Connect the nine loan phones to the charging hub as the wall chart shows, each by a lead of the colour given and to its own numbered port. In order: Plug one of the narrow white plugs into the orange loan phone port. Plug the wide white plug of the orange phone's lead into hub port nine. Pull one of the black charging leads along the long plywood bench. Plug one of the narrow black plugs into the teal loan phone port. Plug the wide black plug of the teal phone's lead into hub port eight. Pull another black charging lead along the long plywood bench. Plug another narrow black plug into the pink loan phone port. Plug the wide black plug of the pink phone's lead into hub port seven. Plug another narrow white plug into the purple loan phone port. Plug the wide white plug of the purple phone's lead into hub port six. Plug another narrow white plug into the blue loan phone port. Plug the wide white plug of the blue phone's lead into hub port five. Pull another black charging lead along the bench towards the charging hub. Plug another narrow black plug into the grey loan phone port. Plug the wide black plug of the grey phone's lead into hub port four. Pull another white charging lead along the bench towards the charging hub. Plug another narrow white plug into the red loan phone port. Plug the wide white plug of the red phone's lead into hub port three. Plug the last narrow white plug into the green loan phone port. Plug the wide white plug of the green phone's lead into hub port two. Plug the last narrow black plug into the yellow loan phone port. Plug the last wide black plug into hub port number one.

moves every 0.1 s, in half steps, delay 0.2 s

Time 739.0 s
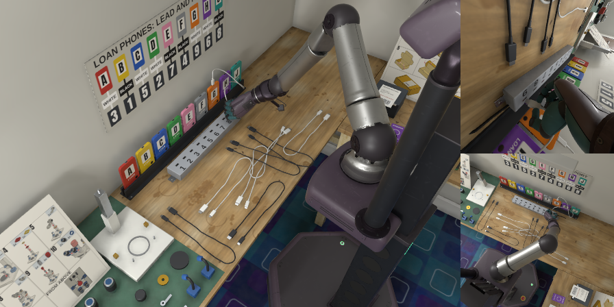C550 R502779542436544563447533422004t519533606i519560607m507545565r490543557l478541552e584667508

R502506498
hold
hold
hold
R500498498498498500500
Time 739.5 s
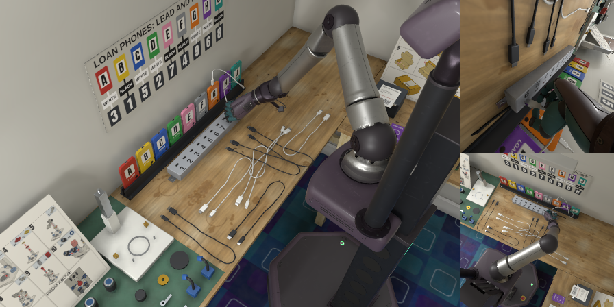C550 R502780542436544563447534422004t519533606i519559607m507545565r490543557l478541552e584668509

R500498498496498503500
R500498498493500505500
R502498498487500509500
R502498500484500511500
R505498503482500512500
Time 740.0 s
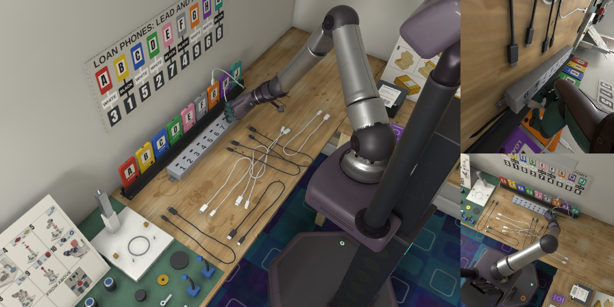C550 R502780541435544561447531421004t518533606i519559607m507545565r490543557l478541552e584668509

R505500505482500514500
R505500505482500514500
R505502503484500511500
R505504503486500511500t499503498i500495498
R505504503489500508500t499504498m500500499
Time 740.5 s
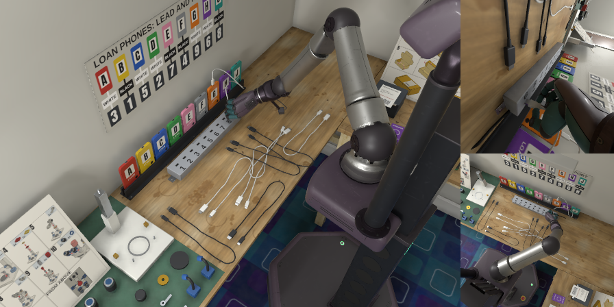C550 R503780542431546556445516418004t518533606i519559607m507545565r490543557l478541552e586671511

R505504503491500506500t500505498i501494498m500500498r500500499
Rt501506498i501493497l500500499
R500502500498500502500t501507497i501492496
hold
Rr500501499
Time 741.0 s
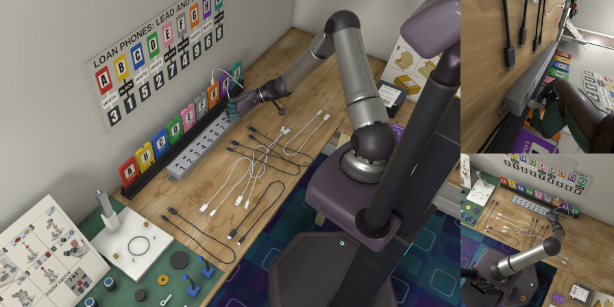C550 R503781542429546553444508417004t517533606i518559607m507545563r490543557l478541551e587674513

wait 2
R502496498
R499490496502500500500
R499488494513500491500
R495488493523500483500t500506497i501493497
R494490491532500478500t501503498i501495498
